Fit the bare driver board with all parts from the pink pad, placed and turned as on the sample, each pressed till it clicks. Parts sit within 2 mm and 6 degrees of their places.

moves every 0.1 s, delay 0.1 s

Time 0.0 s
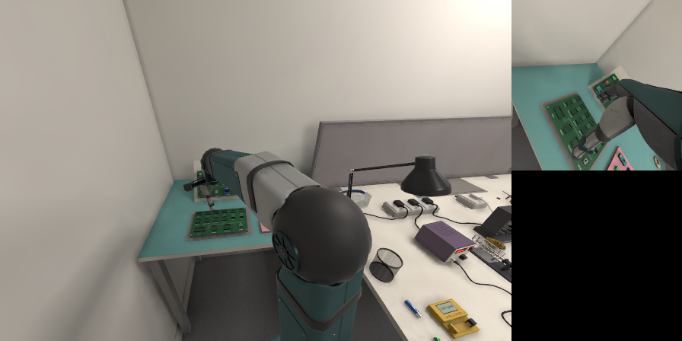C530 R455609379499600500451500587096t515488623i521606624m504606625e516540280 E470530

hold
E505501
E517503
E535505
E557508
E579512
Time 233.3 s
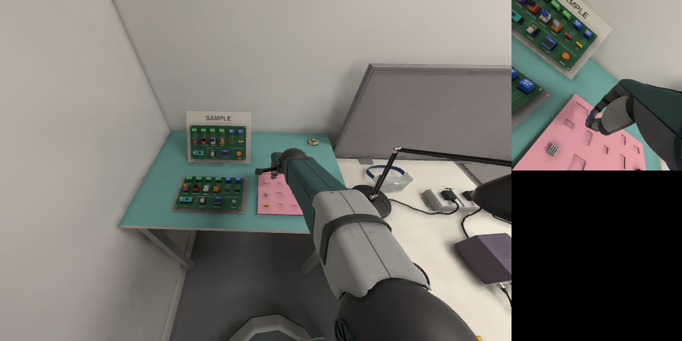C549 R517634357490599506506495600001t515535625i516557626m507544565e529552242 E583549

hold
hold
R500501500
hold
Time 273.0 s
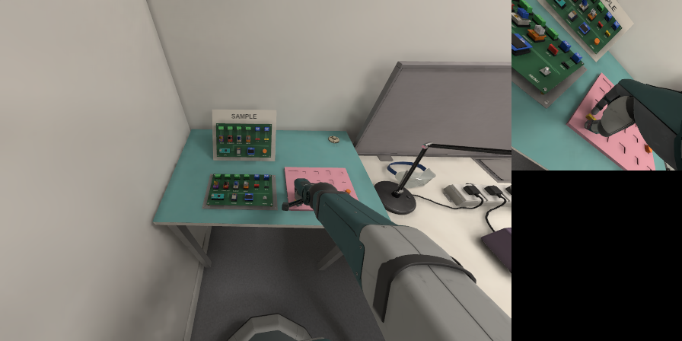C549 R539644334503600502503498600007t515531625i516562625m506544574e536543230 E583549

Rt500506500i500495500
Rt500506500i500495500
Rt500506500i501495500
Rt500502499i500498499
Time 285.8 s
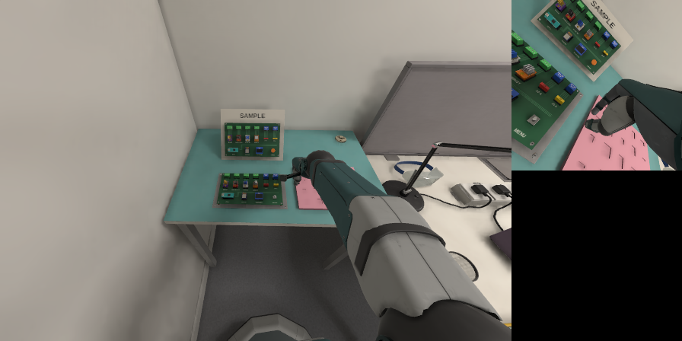C549 R538634349501600500503500600005t515533625i515561625m507543574e532548238 E583549

B565500500
B562500500
B557500500
B548500500
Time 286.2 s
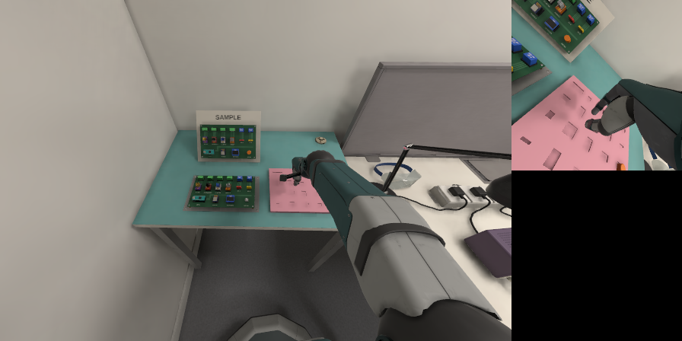C549 R538634349501600500503500600005t515533625i515561625m507543574e532548238 E583549

B537500500
B525500500
B511500500
hold
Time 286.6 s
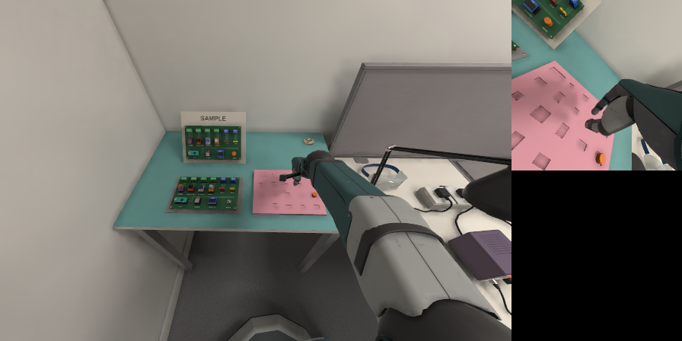C549 R537634349501600500503500600005t515533625i515561625m507543574e534548238 E583549

hold
hold
hold
hold
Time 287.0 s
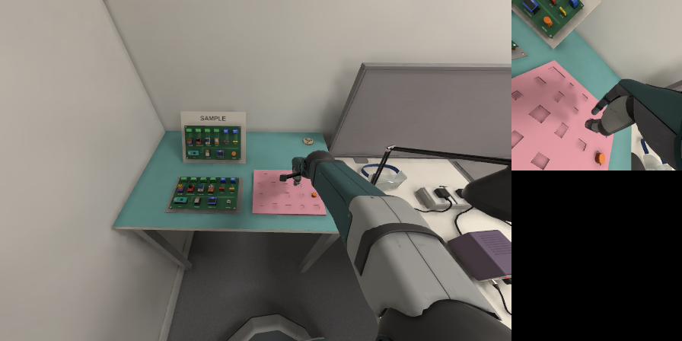C549 R538634349501600500503500600005t515533625i515561625m507543574e535548238 E583549

R520500491500500497500t500495500i500504500
R541501483501501495500t500493500i500506500
R546507480501500494500i500506500
R539514483501499494500
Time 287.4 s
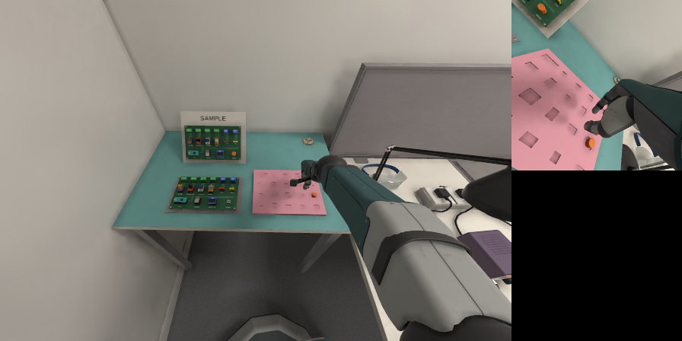C549 R548634345506600501504499600012t515528625i515566625m507543574e538547236 E583549

R524516491
R511512496500500499500
R503508499
hold
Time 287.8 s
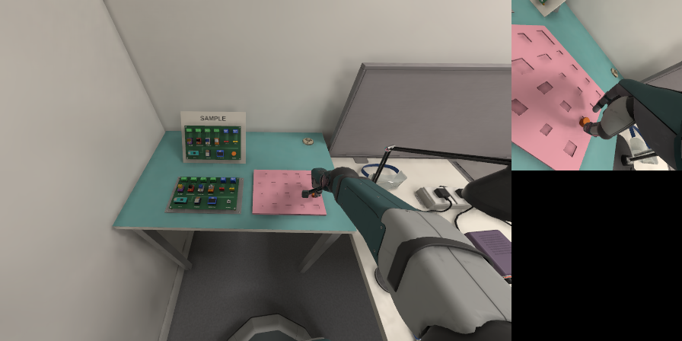C549 R557640341511599501503498600015t515526625i515568625m507543574e541546234 E583549

R501501500500500500500
hold
hold
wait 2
R500506499
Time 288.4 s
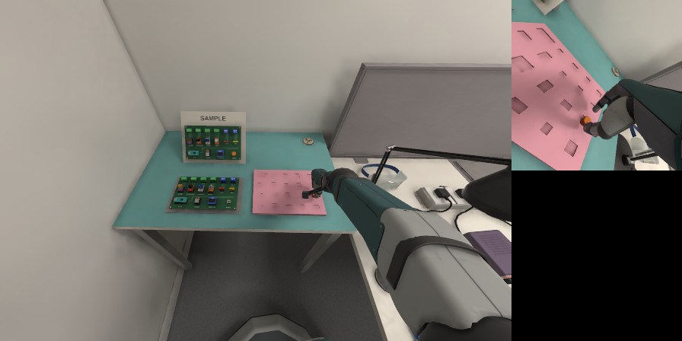C549 R557641341511599501503498600015t515526625i515568625m507543574e541546235 E583549

R500512498
R500512498
R501507498
hold
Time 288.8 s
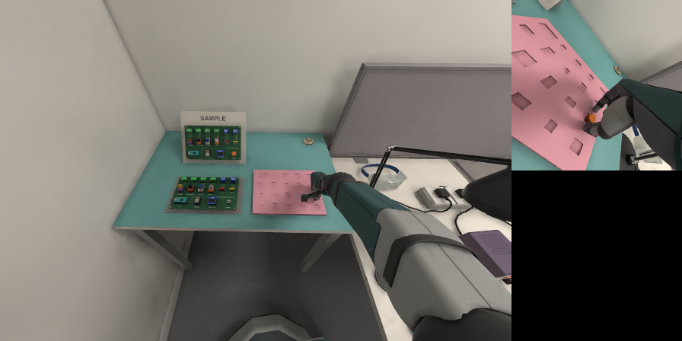C549 R557644341511599501503498600015t515526625i515568625m507543574e541547236 E583549

hold
R500502500
hold
Rt500506500i500495500
hold
Rt500506500i500495500
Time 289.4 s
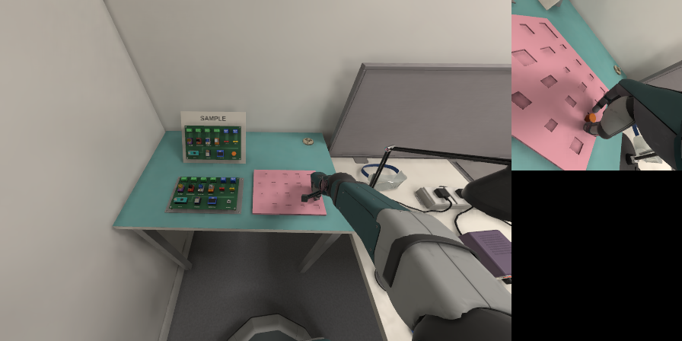C549 R557644341511599501503498600012t515528625i515566625m507543574e541547236 E583549

Rt500506500i500495500
Rt500506500i500495500
R500502500t500502499i500498500
Rt501506498i501496499m499500499
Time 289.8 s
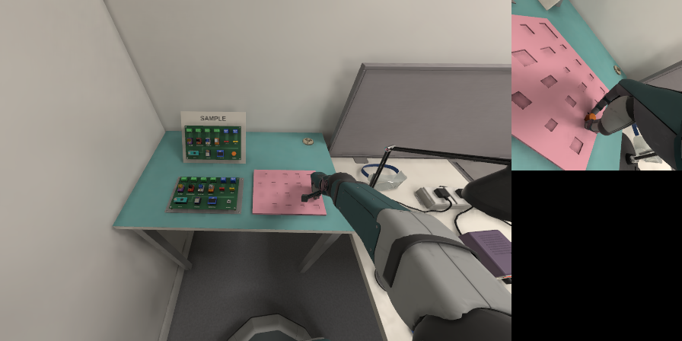C549 R557644341511599501503498600006t515531625i515562626m507543574e541547236 E583549

Rt501508497i501493497m500500497
Ri501494498
R500499500t501509498i501493498m500500497
R500495500m500500497
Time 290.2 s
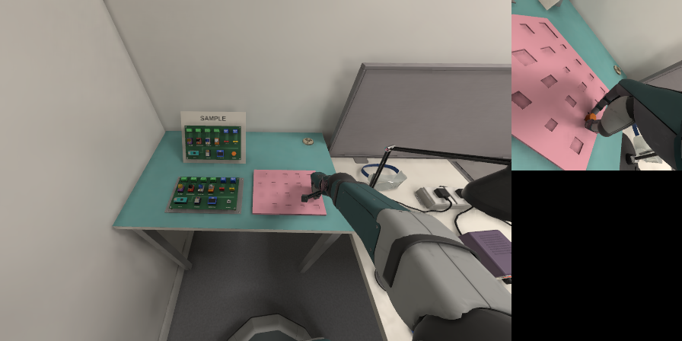C549 R557644341511599501503498600005t515532624i516561625m507543571e541547236 E583549

R500487500t501507498i501494498m500500497
R498480500t501505499i501495499m500500497
R491477499501501502500
R483479499502502504500
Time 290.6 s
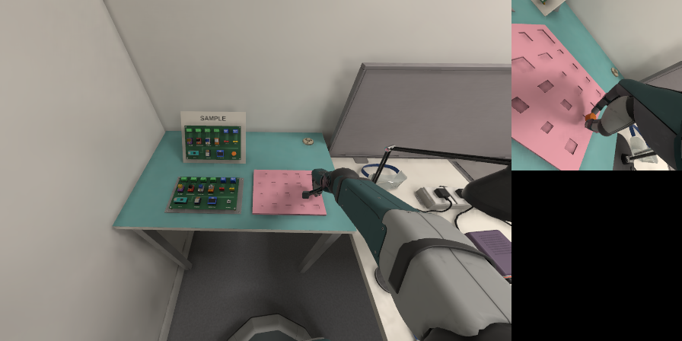C549 R556638341510599502503498600005t515533625i516561626m507544568e541546234 E583549

R474487498502501504500t500505499
R469495499501500504500
R474499499501499503500
R484500499
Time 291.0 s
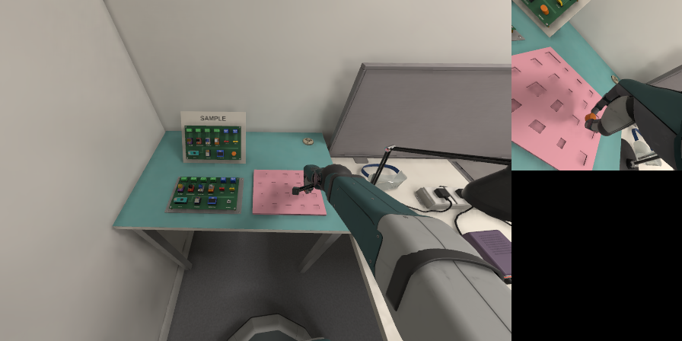C549 R545634340505600504505496600005t515532625i516561626m507544567e538543231 E583549

R493500499500499500500
hold
hold
R499500500
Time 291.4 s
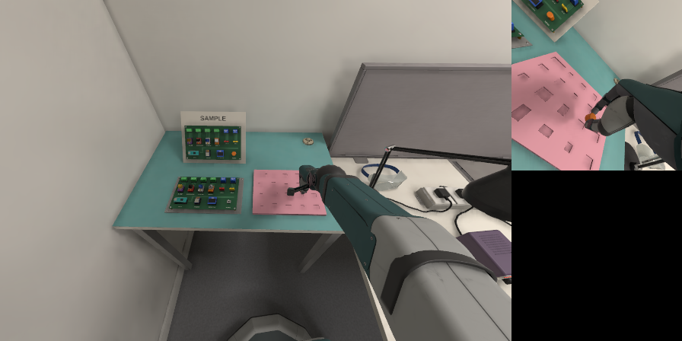C549 R543634340504600504504496600005t515532625i516561626m507544567e537543230 E583549

hold
R500500500500500500500 B494500500
R500500500 B482500500
B469500500
B458500500
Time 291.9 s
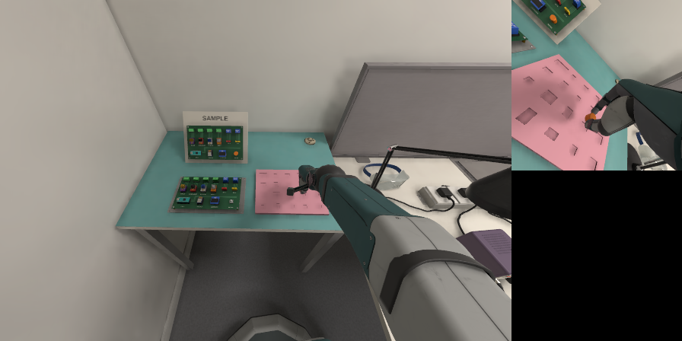C549 R542634340504600504503496600005t515532625i516561626m507544567e538543231 E583549

B449500500
B441500500
B436500500
B434500499
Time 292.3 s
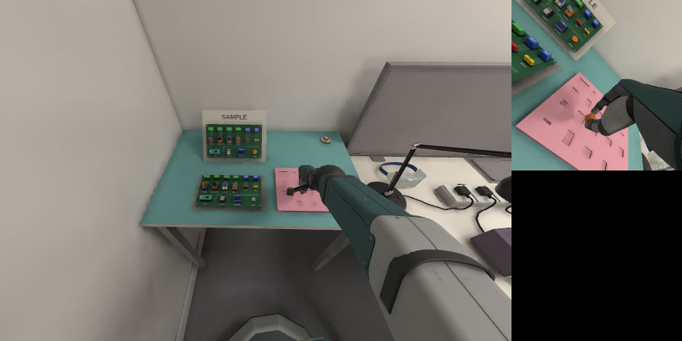C549 R542634340504600504503496600005t515532625i516561626m507544567e540543231 E583549

B434500499
B438500500
B445500500
B453500500
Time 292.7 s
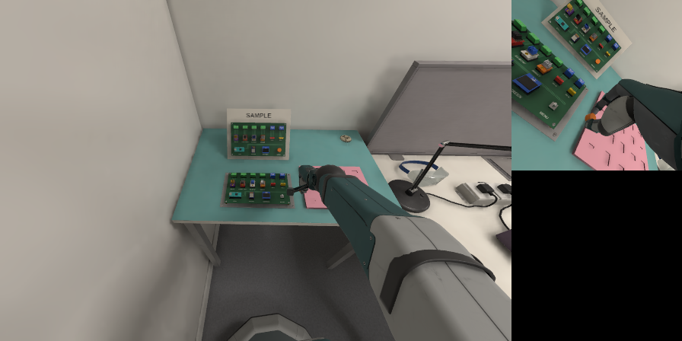C549 R543634340504600504503496600005t515532625i516561626m507544567e540543231 E583549

B463500500
B475500500
B488500500
hold
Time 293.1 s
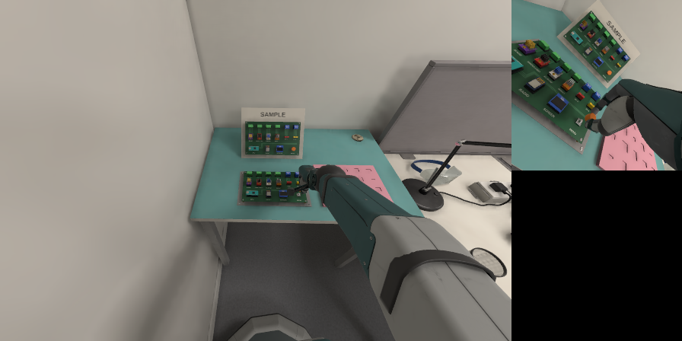C549 R543634340504600504503496600005t515532625i516561626m507544567e538543231 E583549

hold
hold
hold
hold
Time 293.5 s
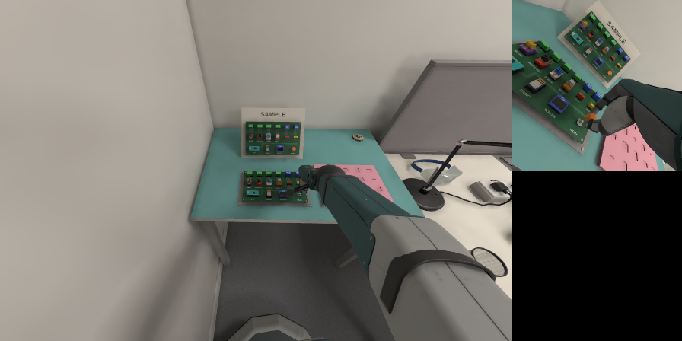C549 R543634340504600504503496600005t515532625i516561626m507544567e537543230 E583549

R499499500502502501500
R498498500504503503500
R498502500t502505499m500500501
R499507500
R500507500
